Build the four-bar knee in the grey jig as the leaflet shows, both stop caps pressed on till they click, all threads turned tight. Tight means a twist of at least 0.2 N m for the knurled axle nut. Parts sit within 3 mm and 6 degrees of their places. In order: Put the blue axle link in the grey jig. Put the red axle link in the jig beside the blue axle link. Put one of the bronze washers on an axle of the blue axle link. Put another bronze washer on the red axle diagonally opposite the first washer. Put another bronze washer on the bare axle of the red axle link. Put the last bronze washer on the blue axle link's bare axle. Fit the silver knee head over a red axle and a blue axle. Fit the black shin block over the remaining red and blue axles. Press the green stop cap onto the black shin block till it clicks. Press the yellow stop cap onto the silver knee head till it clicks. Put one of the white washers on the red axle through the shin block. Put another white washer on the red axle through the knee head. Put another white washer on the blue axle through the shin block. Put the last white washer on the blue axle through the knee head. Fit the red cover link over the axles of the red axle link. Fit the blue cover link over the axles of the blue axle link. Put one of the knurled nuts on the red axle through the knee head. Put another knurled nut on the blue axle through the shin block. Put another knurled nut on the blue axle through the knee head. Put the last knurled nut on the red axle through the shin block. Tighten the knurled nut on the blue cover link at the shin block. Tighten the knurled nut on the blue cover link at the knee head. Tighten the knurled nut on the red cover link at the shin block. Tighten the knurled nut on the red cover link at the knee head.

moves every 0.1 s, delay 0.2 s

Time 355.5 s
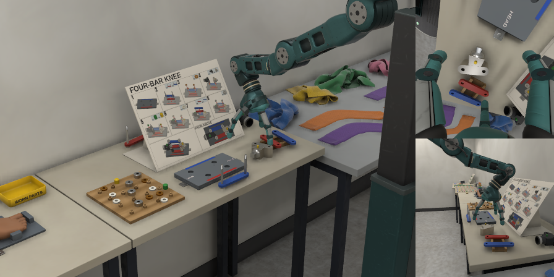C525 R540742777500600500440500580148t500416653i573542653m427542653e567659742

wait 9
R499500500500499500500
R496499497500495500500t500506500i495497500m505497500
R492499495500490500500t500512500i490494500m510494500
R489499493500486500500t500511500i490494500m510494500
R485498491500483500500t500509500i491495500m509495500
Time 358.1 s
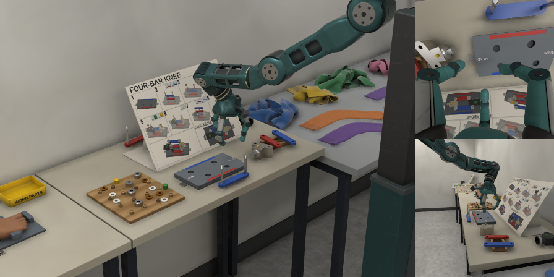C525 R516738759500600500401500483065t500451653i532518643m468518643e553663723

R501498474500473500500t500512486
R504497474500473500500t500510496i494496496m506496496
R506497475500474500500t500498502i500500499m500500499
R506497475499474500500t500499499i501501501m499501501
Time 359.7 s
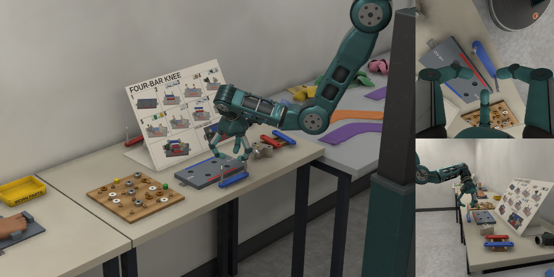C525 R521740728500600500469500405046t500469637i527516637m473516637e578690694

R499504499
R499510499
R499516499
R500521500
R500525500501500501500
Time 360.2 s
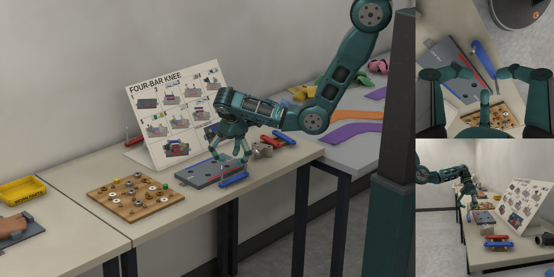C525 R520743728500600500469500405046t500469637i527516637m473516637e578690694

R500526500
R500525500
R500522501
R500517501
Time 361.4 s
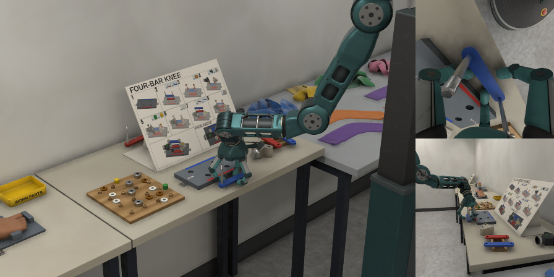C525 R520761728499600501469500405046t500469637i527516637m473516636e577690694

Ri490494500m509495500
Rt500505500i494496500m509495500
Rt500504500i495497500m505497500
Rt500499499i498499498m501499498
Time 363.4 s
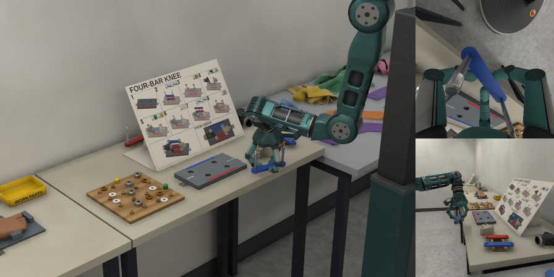C525 R552752732500600498443498418030t500476635i521512637m481511635e599696690

R561495508499516499500
R560495509499517499500
R560495509500517499500
R560495509500516498500
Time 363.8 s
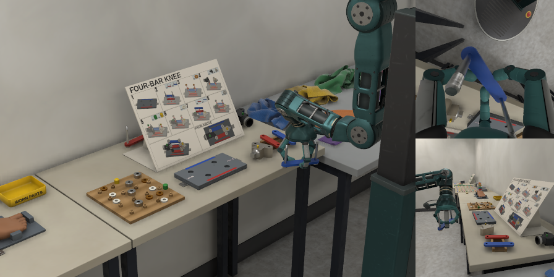C525 R578750735499600497425497434030t500476635i521512637m481511635e613696682

R558495508500515498500
R553495507500514498500
R544496506500512498500
R526498505500507499500
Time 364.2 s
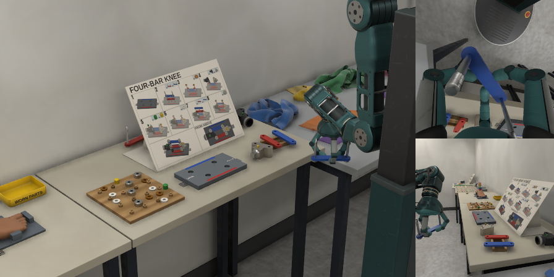C525 R603748738499600496411498454030t500476635i521512637m481511635e616695673

R509500503500502499500
R500500502
hold
hold
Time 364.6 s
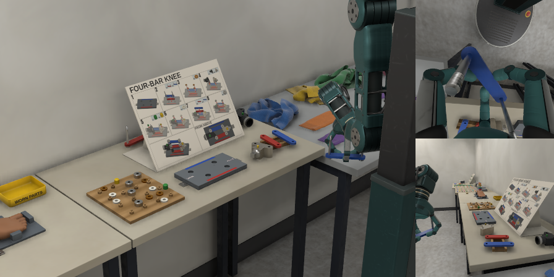C525 R612747739500600496408498462030t500476635i521512637m481511635e613695671

hold
B502500502
B507500510
B514500521
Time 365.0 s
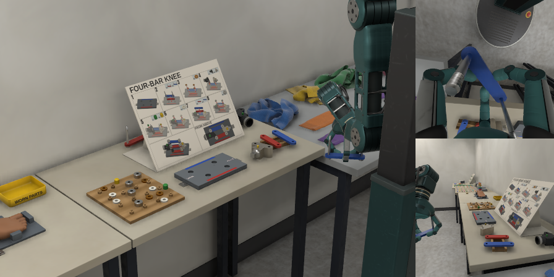C525 R612747740500600496408499462030t500476635i521512637m481511635e613695672

B521501533
B528501544
B535502553
B541502560
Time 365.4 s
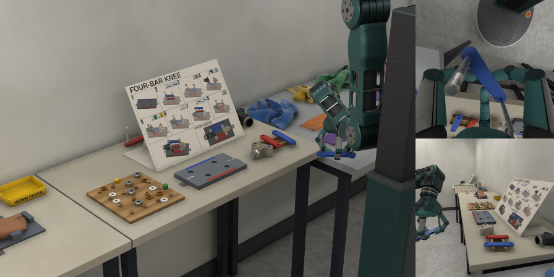C525 R603747744500600497411499455030t500476635i521512637m481511635e610695675

R498500500 B545503567
B549503573
B551504577
B553504579
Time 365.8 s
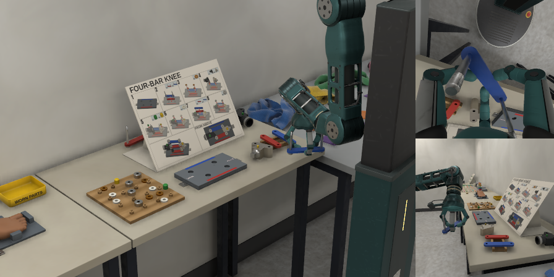C525 R582747752501600496419499442030t500476635i521512637m481511635e598695686

B554504580
B553504578
B551504577
B549504572
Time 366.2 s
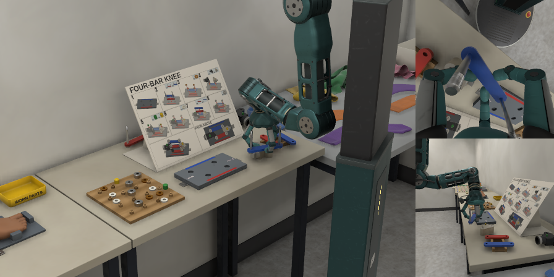C525 R543747757502600497437499422030t500476635i521512637m481511635e579695696

B545503566
B540503559
B535502552
B529502542
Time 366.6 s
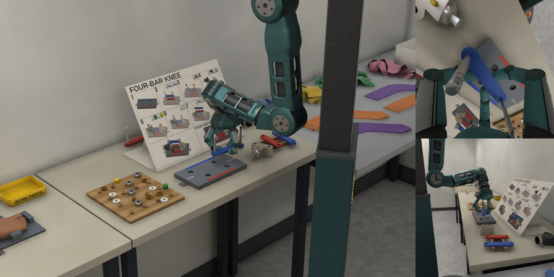C525 R513748753503600497455499411030t500476635i521512637m481511635e560695702

B522501531
R502499500 B514501521
B507501510
hold
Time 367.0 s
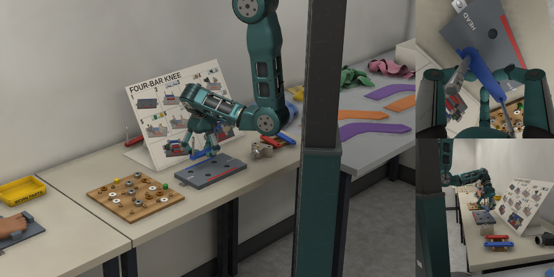C525 R496748748503600498466499406030t500476635i521512637m481511635e548695703

hold
hold
hold
hold
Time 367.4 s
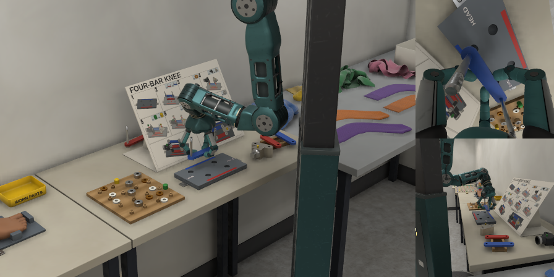C525 R496747748503600498466499406030t500476635i521512637m481511635e546695703

R498509499 B500500500
R498517499
R499513499500499500500
R499504500
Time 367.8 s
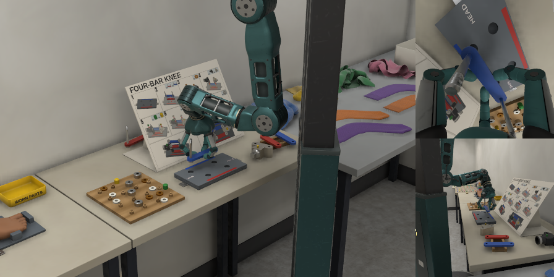C525 R495750748503600498466499406030t500476635i521512637m481511635e547695703

hold
hold
hold
R500503500499501498500
R500507501499501497500
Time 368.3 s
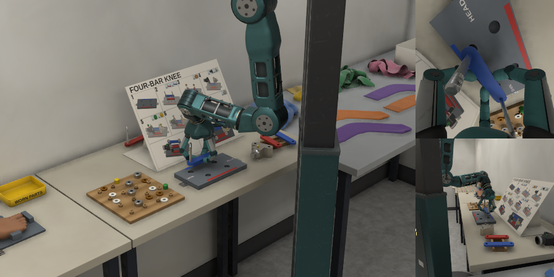C525 R495752748503600498467499406030t500476635i521512637m481511635e547695703

R500508501499501498500
R500509500
R500508500
R500507500
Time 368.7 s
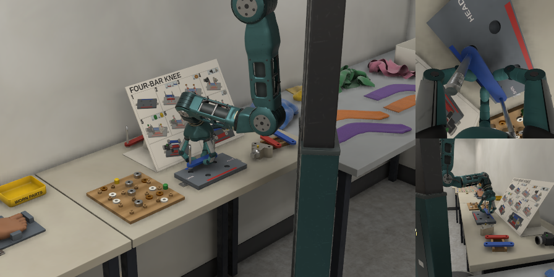C525 R495755748506600497466499406030t500476635i521512637m481511635e545696704

R501505500
R500504500
R500503500
R500502500
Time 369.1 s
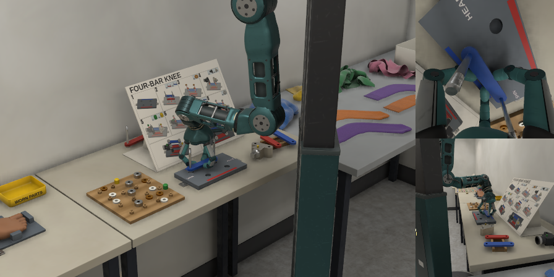C525 R495758748506600496466498406030t500476635i521512637m481511635e545696704

R500501500
hold
hold
Ri493496496m503498499
Rt500498500i498499497m499501500
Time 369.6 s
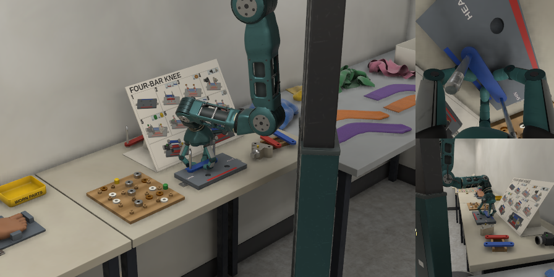C525 R495759748506600496466498406030t500476635i521512637m481511635e544696704

Rt500495501i503502499m494503501
Rt500494502i504503500m493504502
Rt500495501i504502500m493504502
Rt500496501m494504502
Rt500497501m494503502
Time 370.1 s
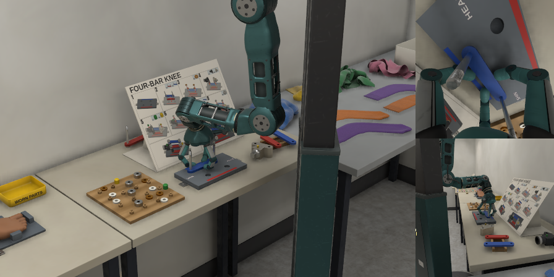C525 R495759748506600496466498406037t500472636i524514636m478513635e544696704

Rt500497502i499500500m497502502
Rt500501500i496498498m503499499
Rt500504499i493496497m507496498
Rt500506498i492495496m509495496
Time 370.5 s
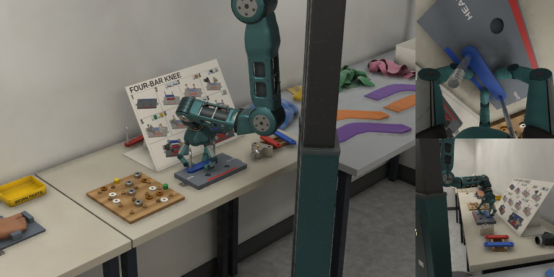C525 R495759748505600496466499406044t500468637i526515636m474515636e545696704

Ri496498498m505497498
Rt500497501i505503502m494503502
Ri506504503m493504503
Ri507504503
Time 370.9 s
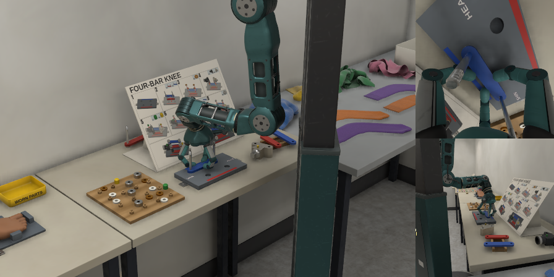C525 R495759748506600496466499406034t500474635i522513634m479512634e544696704

R500501500t500498501i502501501m495503502
Rm496503503
R500498500
R500493499t500499501
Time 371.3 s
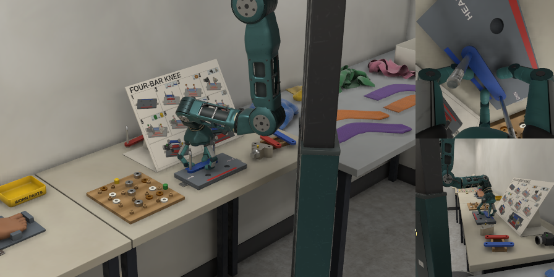C525 R495759748506600496466499406044t500470636i528516637m475515635e544696704

R500484500m497502502
R499474500t500501500m501499500
R500476500m502499499
R500488500
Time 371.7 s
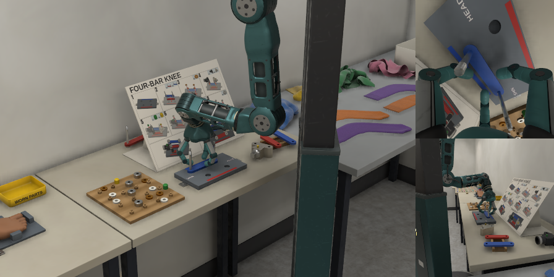C525 R495754748506600496466499406047t500469637i527516637m471517638e545696704

Rm502499499
hold
hold
Rt500498502i501501502m498501502
Rt500487510i511506510m489507510
